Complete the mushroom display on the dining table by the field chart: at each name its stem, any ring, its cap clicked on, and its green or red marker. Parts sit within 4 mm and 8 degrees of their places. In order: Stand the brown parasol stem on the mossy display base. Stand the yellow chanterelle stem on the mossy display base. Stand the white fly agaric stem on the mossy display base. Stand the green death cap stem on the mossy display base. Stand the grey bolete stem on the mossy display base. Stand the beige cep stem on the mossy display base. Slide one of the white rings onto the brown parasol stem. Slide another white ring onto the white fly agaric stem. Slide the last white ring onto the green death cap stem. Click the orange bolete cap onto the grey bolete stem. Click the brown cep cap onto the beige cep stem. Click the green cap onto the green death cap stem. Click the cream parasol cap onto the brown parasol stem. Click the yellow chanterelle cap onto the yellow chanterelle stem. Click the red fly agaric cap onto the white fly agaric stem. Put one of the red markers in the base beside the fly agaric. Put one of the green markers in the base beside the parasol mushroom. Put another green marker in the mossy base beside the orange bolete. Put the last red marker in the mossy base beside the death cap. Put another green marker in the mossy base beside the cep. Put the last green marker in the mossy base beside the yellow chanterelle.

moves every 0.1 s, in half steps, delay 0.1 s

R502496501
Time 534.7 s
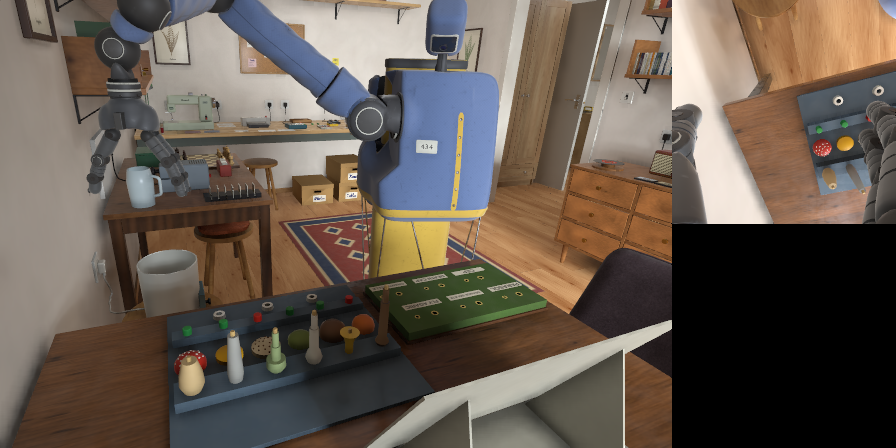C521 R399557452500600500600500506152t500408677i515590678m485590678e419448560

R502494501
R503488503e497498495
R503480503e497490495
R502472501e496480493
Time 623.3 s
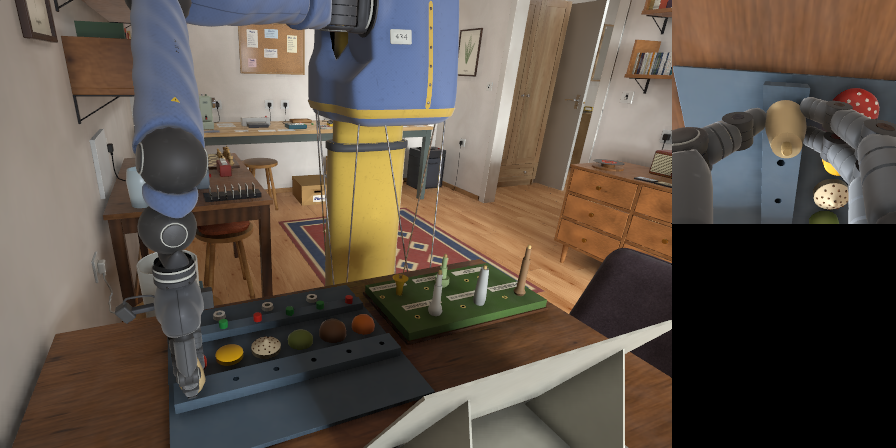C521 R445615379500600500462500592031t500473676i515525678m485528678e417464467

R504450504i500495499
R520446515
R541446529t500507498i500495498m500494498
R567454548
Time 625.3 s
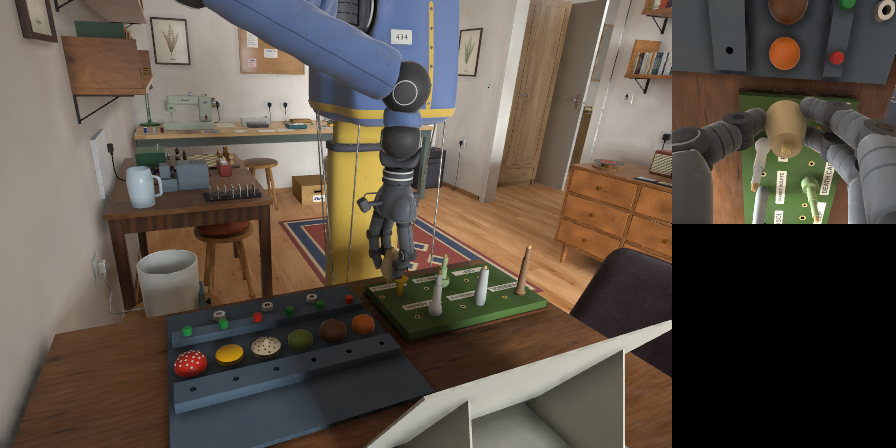C521 R540592442500600499462501592031t500473677i515524678m485527678e446458450

R610488577e603510465
R612488579502500500500e607510467
R610490577e611510471
R612490575
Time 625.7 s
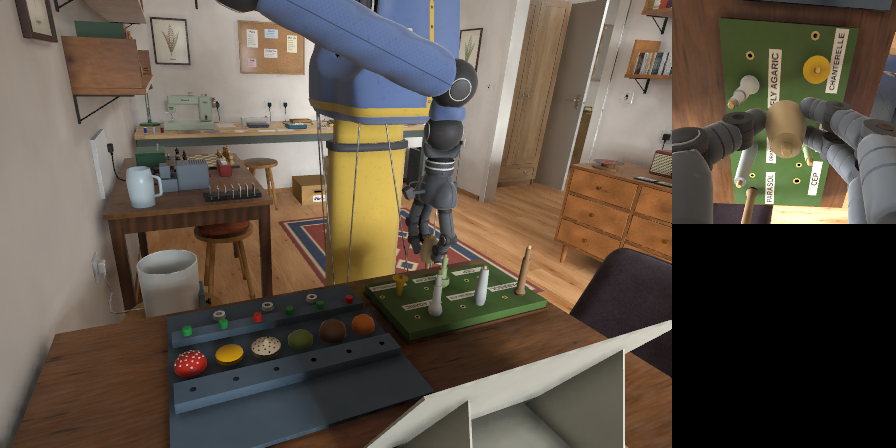C521 R564591459500600500462500592031t500473677i515524678m485527678e471460442

R612492577
R610498577
R606506573e626520496
R594520565
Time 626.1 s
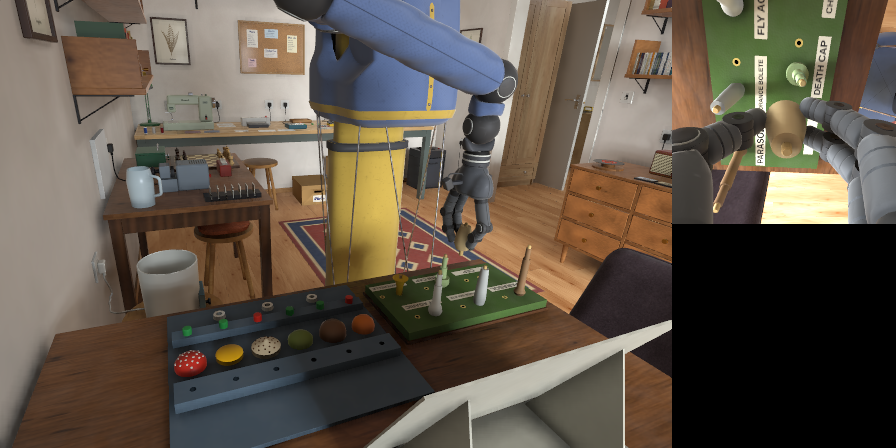C521 R588590475500600500462500592031t500473677i515524678m485527678e499464439

R574532552
R545550535
R523558517
R506558508
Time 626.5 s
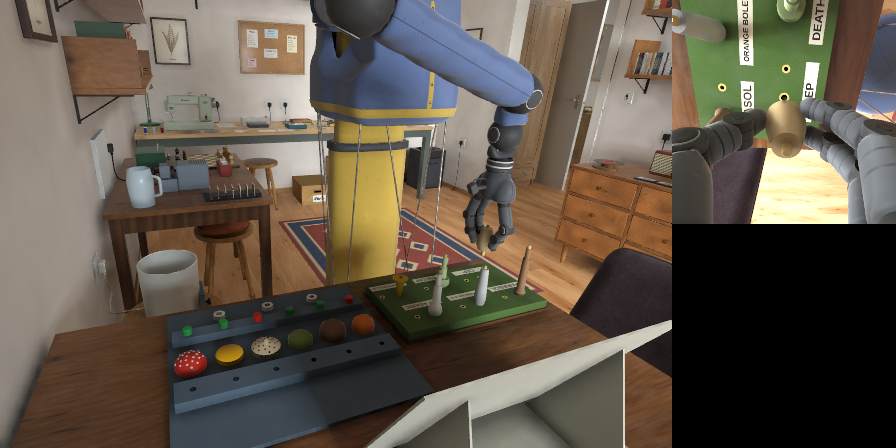C521 R602599484499600500462500592031t500473677i515524678m485527678e513473441

R502550502
R502536504e504520504
R502522502e502510502
Re496506500
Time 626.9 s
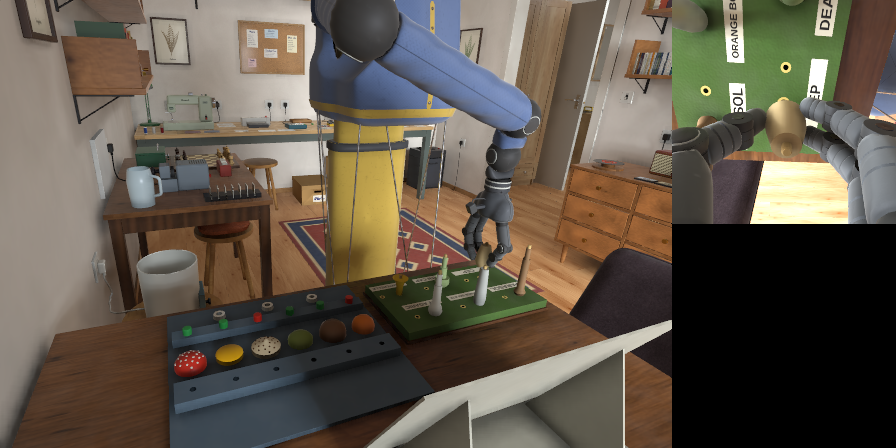C521 R603609484500600500462500592031t500473677i515524678m485527678e515478442

R500500502
hold
hold
hold
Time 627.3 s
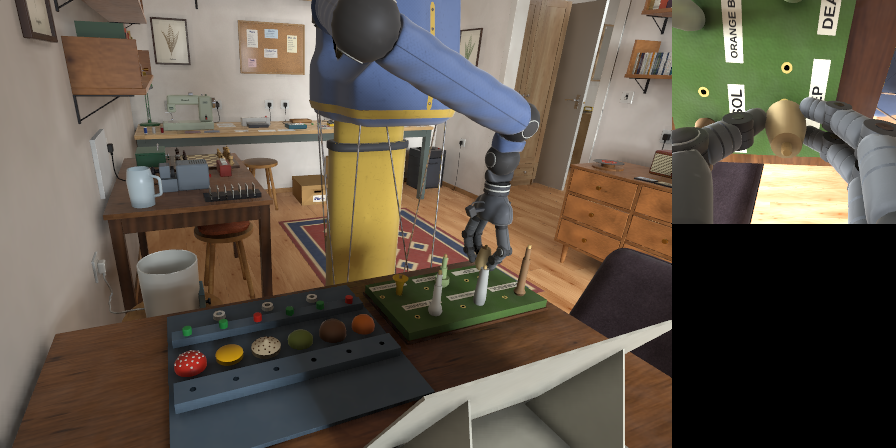C521 R602610484500600500462500592031t500473677i515524678m485527678e514478442

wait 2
R500500504
hold
R500498502
hold
